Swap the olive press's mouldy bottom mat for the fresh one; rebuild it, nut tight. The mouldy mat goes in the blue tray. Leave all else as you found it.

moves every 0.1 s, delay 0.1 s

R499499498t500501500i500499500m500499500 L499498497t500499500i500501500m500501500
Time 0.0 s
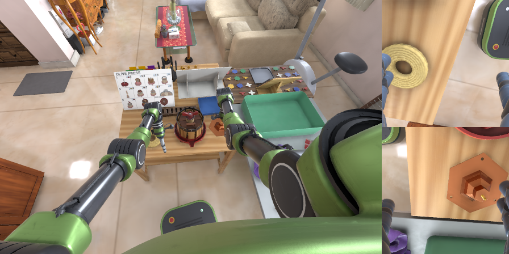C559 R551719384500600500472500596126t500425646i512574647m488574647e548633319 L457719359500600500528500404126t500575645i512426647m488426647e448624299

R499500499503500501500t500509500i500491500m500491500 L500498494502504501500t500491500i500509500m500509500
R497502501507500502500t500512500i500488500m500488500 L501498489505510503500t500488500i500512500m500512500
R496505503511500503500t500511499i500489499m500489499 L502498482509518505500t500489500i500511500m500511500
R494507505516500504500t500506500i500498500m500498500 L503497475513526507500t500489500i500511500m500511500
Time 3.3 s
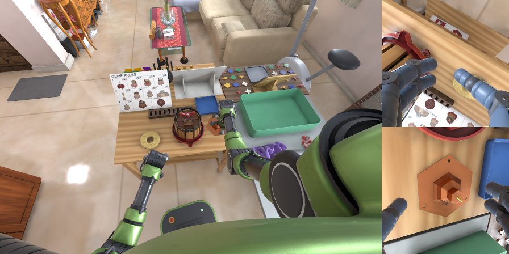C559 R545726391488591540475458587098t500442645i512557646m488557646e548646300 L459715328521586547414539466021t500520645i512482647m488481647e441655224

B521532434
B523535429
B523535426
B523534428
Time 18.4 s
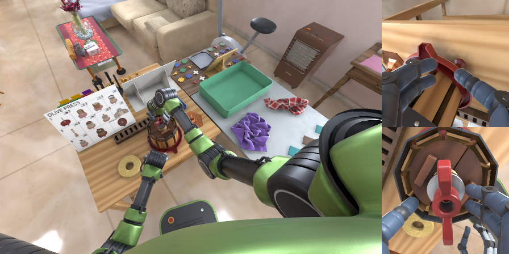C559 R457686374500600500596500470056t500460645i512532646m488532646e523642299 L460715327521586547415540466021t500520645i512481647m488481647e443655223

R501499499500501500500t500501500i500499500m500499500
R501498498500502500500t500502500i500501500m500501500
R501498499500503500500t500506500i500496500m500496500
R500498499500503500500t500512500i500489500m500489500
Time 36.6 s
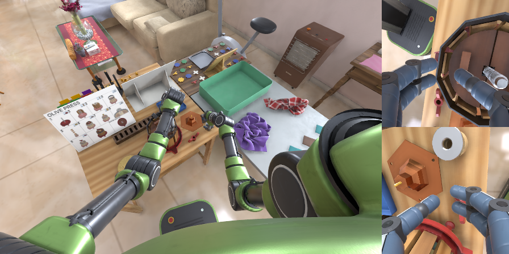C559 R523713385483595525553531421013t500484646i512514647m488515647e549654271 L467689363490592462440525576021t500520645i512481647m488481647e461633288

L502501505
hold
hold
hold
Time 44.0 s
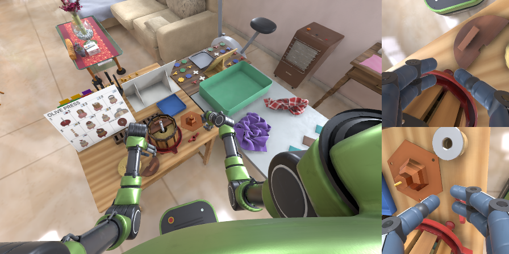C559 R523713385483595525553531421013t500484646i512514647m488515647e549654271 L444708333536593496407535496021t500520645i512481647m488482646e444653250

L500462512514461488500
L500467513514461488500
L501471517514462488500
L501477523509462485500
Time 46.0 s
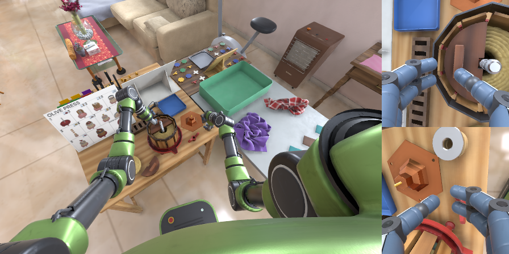C559 R523713385483595525553531421013t500484646i512514647m488515647e549654270 L446690382515591539555525421021t500520645i512481647m488482646e438634288

hold
L500499499500500500500
hold
hold
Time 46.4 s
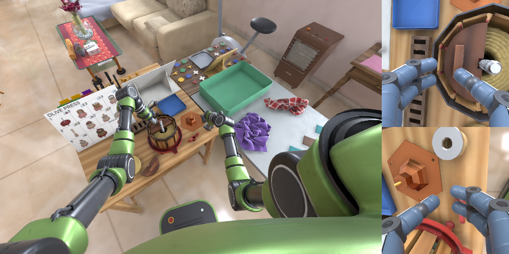C559 R524713385483595525553531421013t500484646i512514647m488515647e549654271 L446690382515591538556524421021t500520645i512481647m488482646e438634289

L502508497496500497500
L504517495493500495500
L505525494491500494500
L505528495491500494500
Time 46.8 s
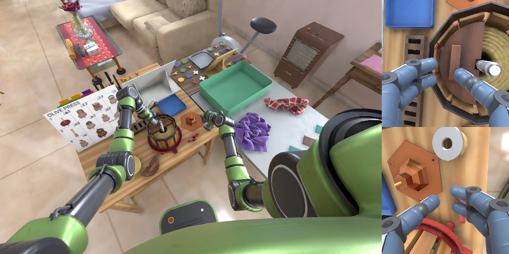C559 R523713385483595525553531421013t500484646i512514647m488515647e549654271 L447694381519593533557517419021t500520645i512481647m488482646e437631291

L504524496
L502519497t500496500i500504500m500504500
L501512497499500499500t500495500i500505500
Lt500495500i500505500m500504500
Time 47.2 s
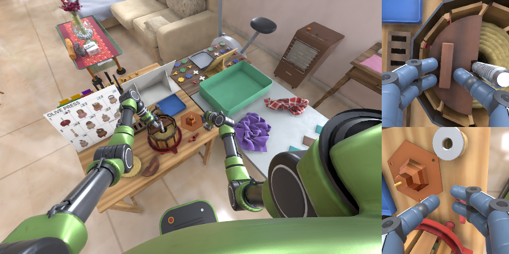C559 R524713385483595525553531421013t500484646i512514647m488515647e549654271 L449702380522594527557510419016t500517645i512484647m488484646e436627295

Lt500495500i500505500m500505500
L500500499t500495500i500501500
Lt500501500m500502500
Lt500492497i500507498m500505498
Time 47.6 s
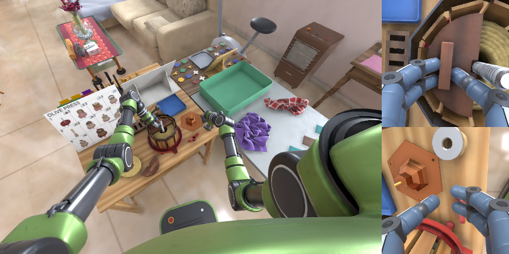C559 R524713385483595525553531421013t500484646i512514647m488515647e549654271 L448702381522594527557510419011t500514646i512486647m488486647e436627296

Lt500484492i500513495m500511495
Lt500478489i500517493m500516493
L500498498m500515494
L500493498t500480490
L500486499501500501500m500515494
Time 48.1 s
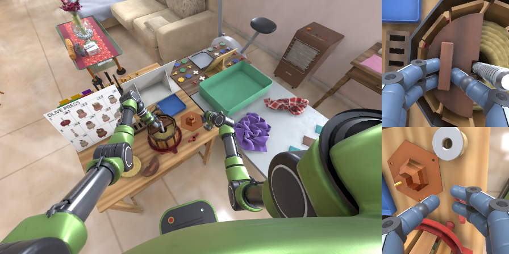C559 R523713385483595525553531421013t500484646i512514647m488515647e549654271 L448702381522594527557510419008t500513645i512487647m488488646e436627296

L500478500503500502500i500517493
L498471502506500504500
L496467504510500506500
L491469504510499506500
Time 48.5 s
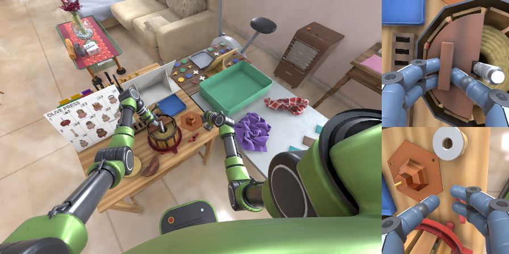C559 R524713385483595525553531421013t500484646i512514647m488515647e550654271 L448697381520593530557514419008t500513645i512487647m488488646e437630293

L484476502508498505500
L474484493505495503500
L464492479505492502500
L455496466505489501500
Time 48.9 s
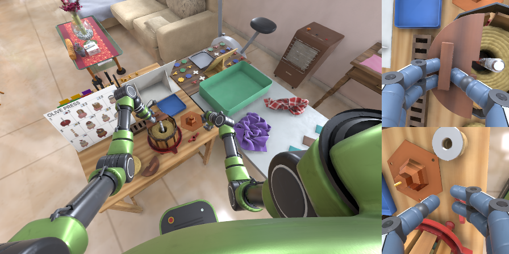C559 R523713385483595525553531421013t500484646i512514647m488515647e549654271 L444688382514591539557525422008t500513645i512487647m488488646e437634288

L450499457506487501500
L447499454507486501500
L447499453507486501500
L447499453507486501500
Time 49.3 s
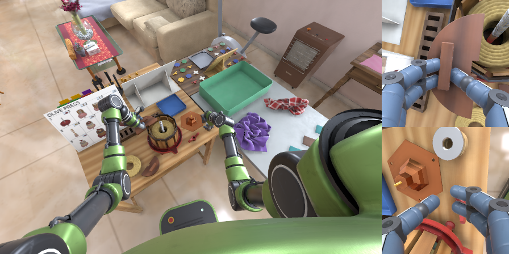C559 R524713385483595525553531421013t500484646i512514647m488515647e550654271 L428687370507588546567530432008t500513645i512487647m488488646e433643273

L447500453506486501500
L448502452506485502500
L449505451507484502500
L453510448506484502500
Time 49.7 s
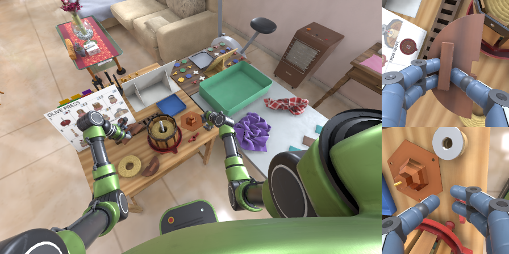C559 R524713385483595525553531421013t500484646i512514647m488515647e550654271 L408688353497584554578536449008t500513645i512487647m488488646e432651253

L457515446504485501500
L463522445502486500500
L468527445501486500500
L473532444500486500500
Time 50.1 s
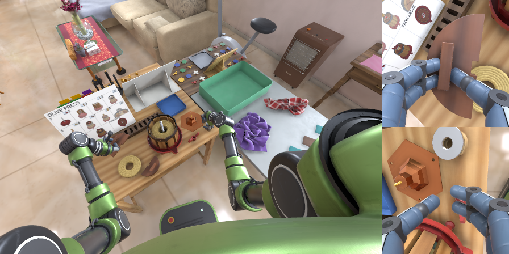C559 R524713385483595525553531421013t500484646i512514647m488515647e550654271 L395692339488581557584539463008t500513645i512487647m488488646e435653243

L476534444500485500500
L477535443499485500500
L477536444497486498500
L477536444495486496500
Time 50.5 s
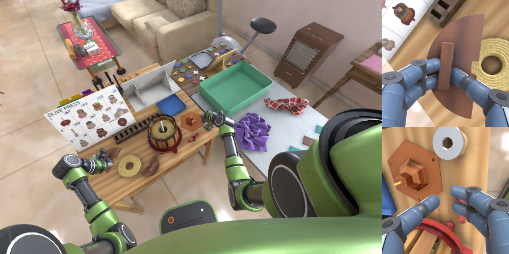C559 R524713385483595525553531421013t500484646i512514647m488515647e550654271 L385703320479581554589538477008t500513645i512487647m488488646e442655232

L477536445493486494500
L477535444492485493500
L477535445491485493500t500482491i500517492m500516493
L478536449492487492500
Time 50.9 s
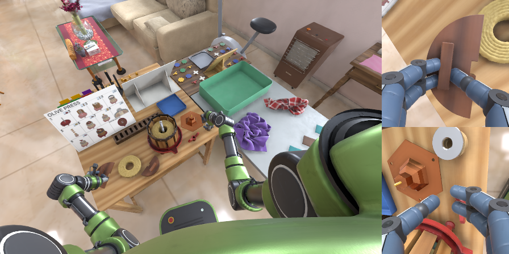C559 R523713385483595525553531421013t500484646i512514647m488515647e550654272 L377715302476586545594532489008t500512644i512487647m488487646e445655230

L482536458493489491500
L487537470495492489500
L493537483497496487500
L496533492499498488500
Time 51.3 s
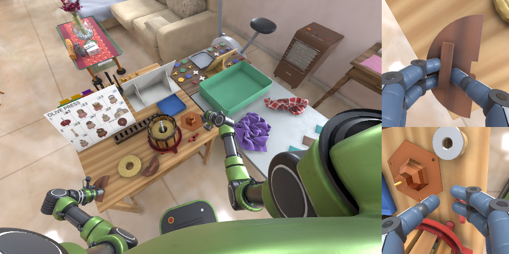C559 R523713385483595525553531421013t500484646i512514647m488515647e550654272 L371728287480591535598521500008t500512644i512487647m488487646e441655231

L499526497
L500517498
hold
L501502499
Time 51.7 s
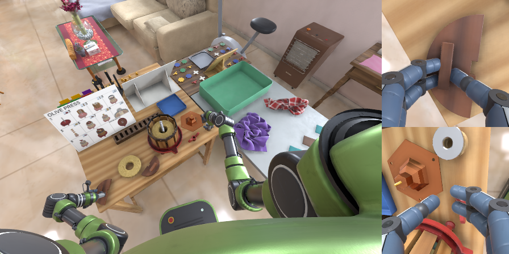C559 R524713385483595525554531421013t500484646i512514647m488515647e550654272 L370738285489593534599511502008t500512644i512487647m488487646e434654234

hold
hold
hold
L500499499500500499500
hold
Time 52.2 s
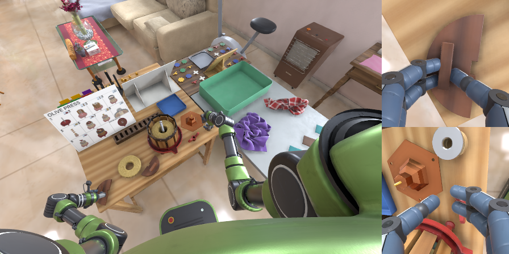C559 R524713385483595525553531421013t500484646i512514647m488515647e550654272 L370739285489593534599511502008t500512644i512487647m488487646e433654235

R497497498500497500500 L500499499t500491497i500509497m500508497
R489493496500493500500 Lt500501500i500501500m500501500
R480489494500487500500 L501496500t500501500i500499500m500499500
R473485492500482500500 L501490500t500502500i500497500m500497500
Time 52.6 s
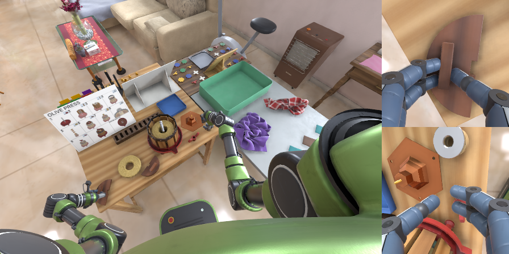C559 R522712385482595525556530423013t500484646i512514647m488515647e550654272 L370739285490593534599510502010t500514645i512487647m488487646e433654235

R469483491500479500500 L501483500500500502500t500502499i500497499m500497499
R467481490500478501500 L501478499500500506500m500498500
R466481490500477501500 L502476499500500509500t500501500i500498500m500498500
R466481491500477501500 L502474499500500511500t500502500
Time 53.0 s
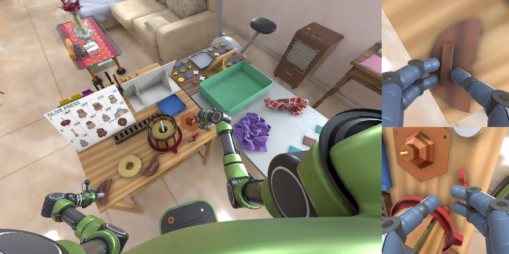C559 R511706382477595520573530439013t500484646i512514647m488515647e549654275 L370733285487593534599514502016t500516644i512484646m488484646e438655233

R466481491500477501500 L502477500500500510500t500505501i500496500m500496500
R465481490500477500500 L501485500500500507500i500496500m500496500
R466481491500477500500
R465481490500477500500
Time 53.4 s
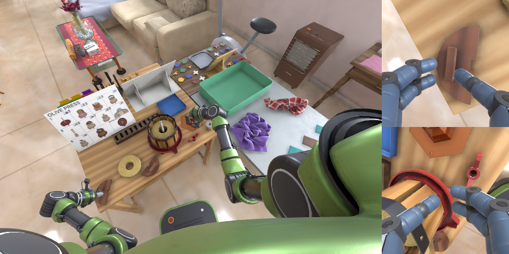C559 R501701379473595514585531457013t500484646i512514647m488515647e547653279 L370727285478591534597523502022t500520645i512481646m488481646e442655231

R465481491499478501500 L500499499t500501500
R465481490499478501500
R468482491500479501500
R471483492500481500500
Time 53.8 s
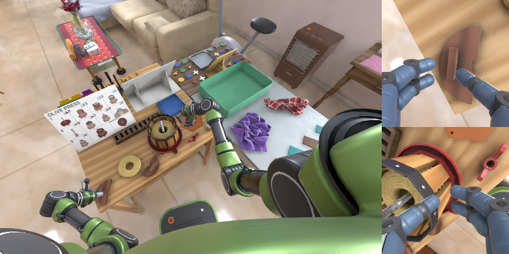C559 R489695376470595507593531480013t500484646i512514647m488515647e544651285 L370727285477591534597524502025t500522645i512479647m488479646e443655231

R479487493500485500500
R487492496
hold
hold
